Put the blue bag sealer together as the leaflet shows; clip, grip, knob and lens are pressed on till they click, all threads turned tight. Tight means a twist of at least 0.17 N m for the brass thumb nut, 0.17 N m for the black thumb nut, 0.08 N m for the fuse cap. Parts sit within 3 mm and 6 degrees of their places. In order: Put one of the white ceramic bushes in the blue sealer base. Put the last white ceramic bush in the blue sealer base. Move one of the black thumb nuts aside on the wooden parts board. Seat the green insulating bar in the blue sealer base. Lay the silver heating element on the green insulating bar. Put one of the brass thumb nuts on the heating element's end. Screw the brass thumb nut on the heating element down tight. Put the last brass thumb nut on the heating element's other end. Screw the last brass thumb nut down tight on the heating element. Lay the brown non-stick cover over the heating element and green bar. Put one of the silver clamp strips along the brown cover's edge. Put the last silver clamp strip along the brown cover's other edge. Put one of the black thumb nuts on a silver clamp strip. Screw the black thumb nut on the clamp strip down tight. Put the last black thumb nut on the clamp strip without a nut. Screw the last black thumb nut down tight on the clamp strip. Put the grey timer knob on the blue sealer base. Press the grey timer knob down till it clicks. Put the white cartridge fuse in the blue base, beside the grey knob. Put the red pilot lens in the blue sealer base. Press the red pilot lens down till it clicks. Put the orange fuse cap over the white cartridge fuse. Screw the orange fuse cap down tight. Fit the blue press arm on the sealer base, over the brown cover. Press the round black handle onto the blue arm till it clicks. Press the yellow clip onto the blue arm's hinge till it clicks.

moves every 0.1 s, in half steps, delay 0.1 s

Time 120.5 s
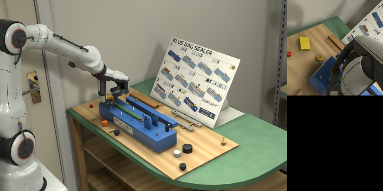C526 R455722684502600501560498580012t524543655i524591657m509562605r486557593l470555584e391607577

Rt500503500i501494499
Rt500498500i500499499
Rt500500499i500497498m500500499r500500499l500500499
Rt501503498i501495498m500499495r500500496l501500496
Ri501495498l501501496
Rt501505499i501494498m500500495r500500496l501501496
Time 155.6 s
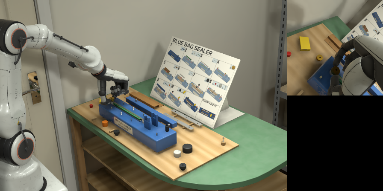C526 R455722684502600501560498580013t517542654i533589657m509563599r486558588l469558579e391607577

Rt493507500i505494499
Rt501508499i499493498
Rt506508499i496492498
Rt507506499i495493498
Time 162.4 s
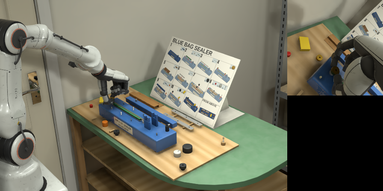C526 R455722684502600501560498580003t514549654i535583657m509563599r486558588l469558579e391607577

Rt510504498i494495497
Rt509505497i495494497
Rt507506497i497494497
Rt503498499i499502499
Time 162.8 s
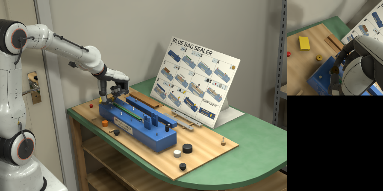C526 R455722684501600501560498580008t523546654i525586657m509563599r486558588l469558579e392607577

Rt501495500i500504500
Rt500496500i502504500
Rt494498500i506501500
Rt488503500i511498500
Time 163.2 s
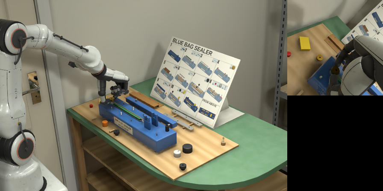C526 R455722684501600501560498580014t523542654i527590657m509563599r486558588l469558579e391607577

Rt485506500i513494500
Rt489507500i509493500
Rt497507500i503493499
Rt503508499i497493498
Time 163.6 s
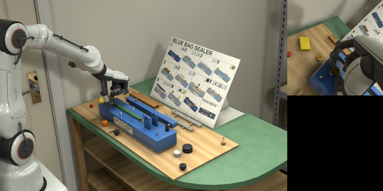C526 R455722684502600501560498580004t507548654i541583657m509563599r486558588l469558579e391607577

Rt506508498i495492497
Rt506505499
Rt506504499i496495498
Rt507503499i495496498
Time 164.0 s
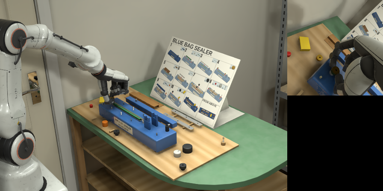C526 R455722684502600501560498580000t510552654i539580656m509563599r486558588l469558579e391607577

Rt508502498i494497497
Rt509502498i494497497
Rt510503498i494497497
Rt510504497i494496497
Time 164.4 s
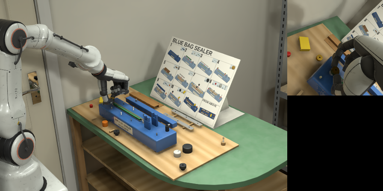C526 R455722684502600501560498580004t516548655i533584657m509563599r486558588l469558579e391607577

Rt509505497i495495497
Ri496494497
Rt503499500i497501500
Rt502496500i499504500
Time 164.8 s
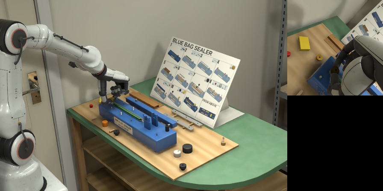C526 R455722684501600501560498580007t523546654i526585656m509563599r486558588l469558579e392607577

Rt501495500i500505500
Rt496497500i504503500
Rt490500500i510499500
Rt485505500i513495500
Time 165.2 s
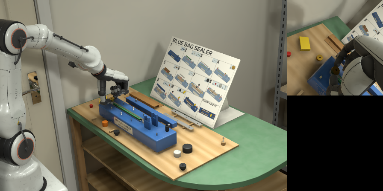C526 R455722684502600501560498580014t522542654i528590657m509563599r486558588l469558579e391607577

Rt487507500i511493500
Rt493507499i505494499
Rt501508499i499493498
Rt506508498i496492497
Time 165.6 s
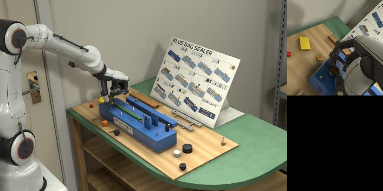C526 R455722684502600501560498580003t507549654i541583656m509563599r486558588l469558579e391607577

Rt507506499i496494498
Ri496495498
Rt506503499i496496498
Rt507502499i495497498
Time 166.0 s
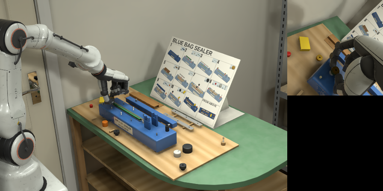C526 R455722684502600501560498580000t511552654i538580656m509563599r486558588l469558579e391607577

Rt509502498i494497497
Rt509502498i493497497
Rt510503497i494497497
Rt509504497i494496497
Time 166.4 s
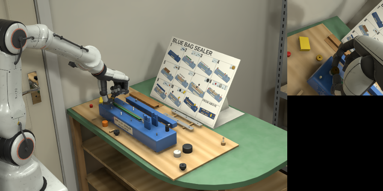C526 R455722684501600501560498580005t517547654i531584656m509563599r486558588l469558579e391607577

Rt509505498
Rt505499500i497500500
Rt503497500i499503500
Rt501496500i499505500
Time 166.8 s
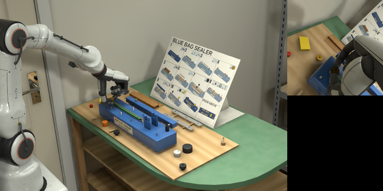C526 R455722684501600501560498580009t524545654i526586656m509563599r486558588l469558579e392607577

Rt498497500i502504500
Rt492499500i507501500
Rt487503500i513496500
Rt486506500i513493500
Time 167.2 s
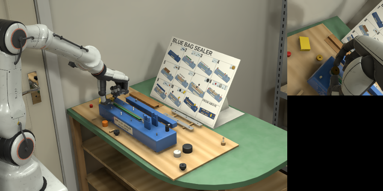C526 R455722684502600501560498580013t519542654i531590656m509563599r486558588l469558579e391607577

Rt491507500i508493500
Rt498507499i501493499
Rt504508499i496493498
Rt506508498i495492497
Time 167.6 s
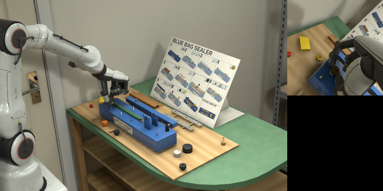C526 R455722684502600501560498580000t509552654i540580656m509563599r486558588l469558579e391607577

Rt506505499i496495498
Rt506503499i496496498
Rt507502499i495497498
Rt508502498i494497497
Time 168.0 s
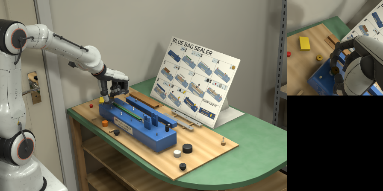C526 R455722684502600501560498580000t512551654i537581657m509563599r486558588l469558579e391607577

Rt509502498i494497497
Rt510503498i494497497
Rt510504498i494496497
Rt509505497i495495497
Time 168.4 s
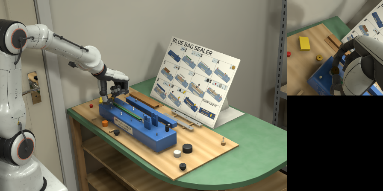C526 R455722684501600501560498580006t519547655i530585657m509563599r486558588l469558579e392607577

Rt507506497
Rt503499500i498501500
Rt502496500i499504500
Rt501496500i501504500
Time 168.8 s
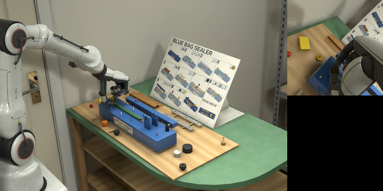C526 R455722684501600501560498580009t523545655i526587657m509563599r486558588l469558579e391607577

Rt496498500i505502500
Rt489501500i511499500
Rt485505500i513495500
Rt487507500i510494500
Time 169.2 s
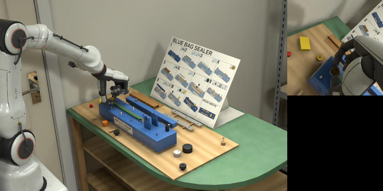C526 R455722684502600501560498580012t516543655i534589657m509563599r486558588l469558579e391607577

Rt495507499i504493499
Rt502508499i498493498
Rt506508498i495492497
Rt506506499
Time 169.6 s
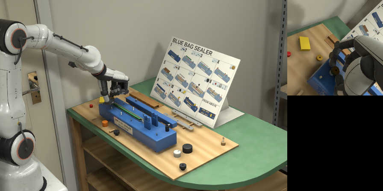C526 R455722684502600501560498580000t509552654i540581656m509563599r486558588l469558579e391607577

Rt506504499i496495498
Rt507503499i496496498
Rt508502498i495497497
Rt509502498i494497497
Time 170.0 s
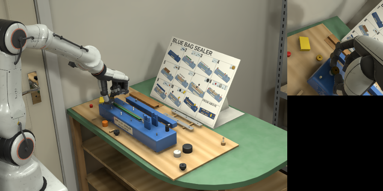C526 R455722684502600501560498580001t512551654i537582656m509563599r486558588l469558579e391607577

Rt510503498i493497497
Rt510504498i493496498
Rt510505497i494495497
Rt509506497i496494497
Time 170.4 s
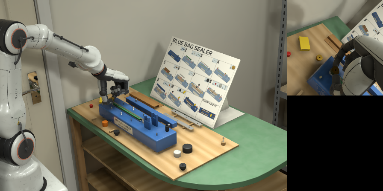C526 R455722684501600501560498580007t520546655i528586657m509563599r486558588l469558579e391607577

Rt505499499i498500499
Rt502497500i499503500
Rt501496500i500504500
Rt498497500i503503500
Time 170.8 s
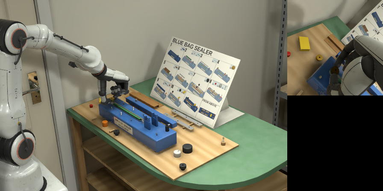C526 R455722684501600501560498580011t524544654i525588657m509563599r486558588l469558579e392607577

Rt492500500i509500500
Rt486504500i513496500
Rt486507500i513493500
Rt492507499i507493499
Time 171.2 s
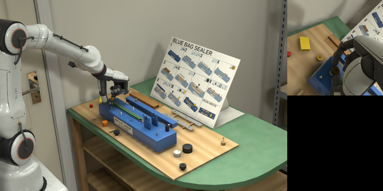C526 R455722684502600501560498580010t513544654i537587657m509563599r486558588l469558579e391607577

Rt499507499i500493498
Rt505508499i496492498
Rt506508499i495493498
Rt506505499
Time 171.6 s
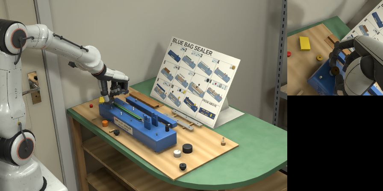C526 R455722684502600501560498580000t509552654i540580656m509563599r486558588l469558579e391607577

Rt506504499i495496498
Rt508503498i495496497
Rt509502498i494497497
Rt510503498i494497497
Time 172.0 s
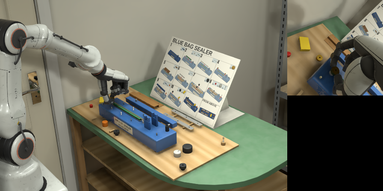C526 R455722684502600501560498580001t512550655i537582657m509563599r486558588l469558579e391607577

Rt509504498i493496497
Rt509504497i494495497
Rt508505497i495495497
Rt507506497
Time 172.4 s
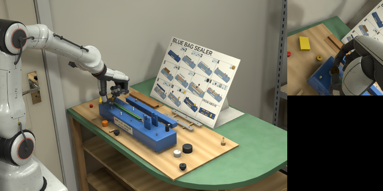C526 R455722684501600501560498580006t521547655i528585657m509563599r486558588l469558579e391607577

Rt503504498i499496498
Rt501498499i499501499
Rt501495500i500505500
hold
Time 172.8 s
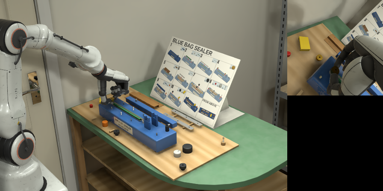C526 R455722684501600501560498580009t524545654i525587656m509563599r486558588l469558579e392607577

Ri500503500
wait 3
Ri499501500m500499503r500499502l500499501
Rm500499506r500498505l500499502
Rm500499506l500500502
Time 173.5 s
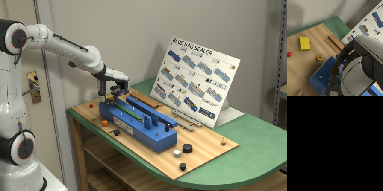C526 R455722684502600501560498580015t525541654i525591656m509563600r486558589l469558580e391607577

Rt500506500i501495500r499500503l501498504
hold
hold
Rt500497500i500495500l500500501
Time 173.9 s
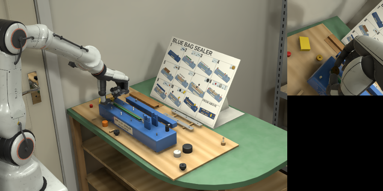C526 R455722684502600501560498580008t525545654i525588656m509562605r486557594l470555584e391607577

Rt500499500i500499500
Rt500502499i500497498m500500497r500501497l500501498
Rt500505498i500496497m500499495r500500496l501501496
Rr500500496
Rt501505499i501495499m500500495r500500496l501501496
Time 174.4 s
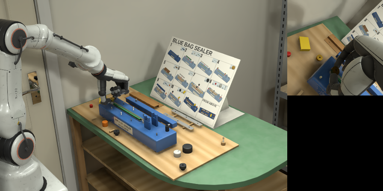C526 R455722684502600501560498580007t524545654i525586656m509561601r486557590l470556581e392607577

Rm500500495r500500496l501501497
Rm500500496r500501496l501501497
Rm500500496r500501496l500501497
Rt500504498m500500496r500501496l500501497
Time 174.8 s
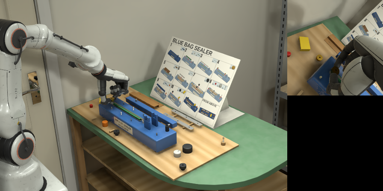C526 R455722684502600501560498580007t525546654i525586657m509561596r486558586l470557577e391607577

hold
Rm500501496r500501496l500501497
hold
hold
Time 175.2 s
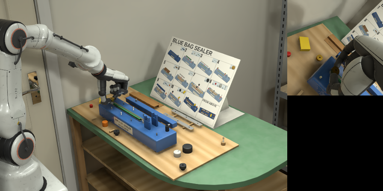C526 R455722684502600501560498580007t524546654i525586657m509562591r486559581l469559574e391607577

Ri501495498m500502498r499502499
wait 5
Rt500503499i500497499m500500502r500500501l500500501
Rt500496500i500504500m500500503r500499503l500499502
Rt499495500i502505500m500499504r500499504l501499503
Rt494497500i506503500m500499503l501499503
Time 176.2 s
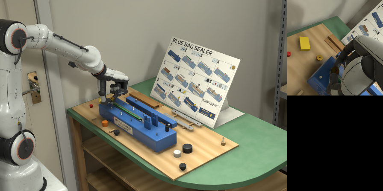C526 R455722684502600501560498580009t524545654i525586657m509564590r486560581l468559574e391607577

Rt489501500i511499500m500500503r500500503
Rt486505500i512495500m500500503l501500502
Rt490506500i509494500r500500502
Rt497507499i503494499m500500502l501500502
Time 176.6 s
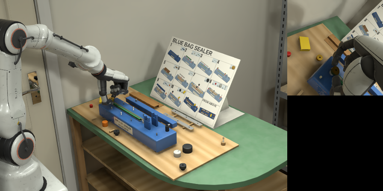C526 R455722684502600501560498580011t513544654i537588657m509564594r486559585l469558577e391607577

Rt503508499i497493498r500499502
Rt506509499i495492498m500500501
Rt506505499m500500501
Ri496495498
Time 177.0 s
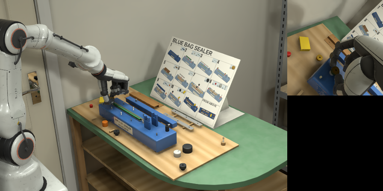C526 R455722684502600501560498580000t511551654i538581656m509564596r486558587l469558579e391607577

Rt506503498i495496497l500500501
Rt507503498i494497497m500500501r500500501
Rt509503498i494497497
Rt510503498i494496498
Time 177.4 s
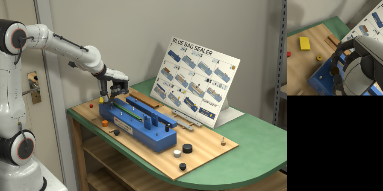C526 R455722684502600501560498580002t514549654i535583657m509564597r486558588l469558580e391607577

Rt510504497i495495497
Rt509505497i496495497
Rt507506497i497494497
Rt504499500i498501500
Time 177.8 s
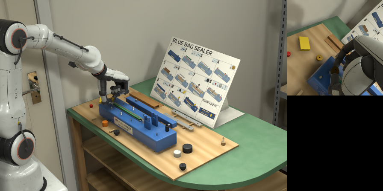C526 R455722684501600501560498580007t523546654i527585657m509564598r486558589l469558580e392607577

Rt503496500i499504500
Rt501495500i499505500
Rt496497500i502503500
Rt490500500i509500500
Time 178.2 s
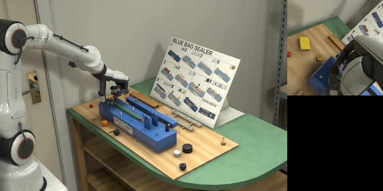C526 R455722684501600501560498580012t526543654i525589657m509564598r486558589l469558580e391607577

Rt486504500i514496500
Rt486506500i513494500
Rt493507500i506494500
Rt500507499i499493498
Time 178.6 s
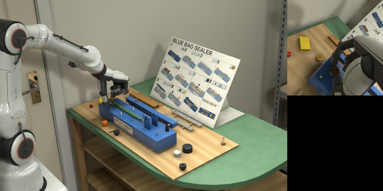C526 R455722684502600501560498580007t510546654i540585657m509564598r486558589l469558580e391607577

Rt505508498i495492497
Rt506506499i495493498
Rt505504499
Rt506503499i496496498
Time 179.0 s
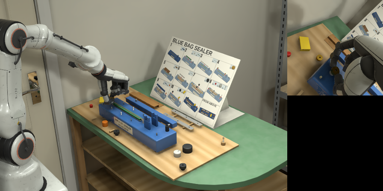C526 R455722684502600501560498580000t511551654i537581657m509564598r486558589l469558580e391607577

Rt507503498i495496497
Rt509503498i495497497
Rt509503498i494497497
Rt510504497i494496497
